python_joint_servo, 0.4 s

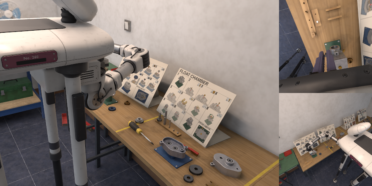R joints -12 103 -91 91 -78 89 13, 532 463 153, 1 0 -100, 100 0 1, 8. Torso joints 666. Base. Camera -163 -848 753, 56 71 -43, 80 -60 6
arm.servo_j([-0.204, 1.795, -1.587, 1.596, -1.358, 1.555, 0.230])
arm.gripper.move(0.008)
torso.move(0.666)
base.move(0.000, 0.000, 0.000)

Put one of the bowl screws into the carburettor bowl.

arm.servo_j([-0.172, 1.790, -1.588, 1.625, -1.357, 1.552, 0.225])
arm.gripper.move(0.006)
